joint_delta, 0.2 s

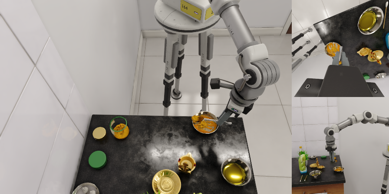R joints -49 72 25 44 -36 76 -40, 407 529 1005, 12 -18 -98, 93 36 5, 7. Torso joints 438. Camera 805 699 1677, -34 -49 -80, -76 65 -8

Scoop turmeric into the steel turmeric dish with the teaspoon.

R536467545586520411513493
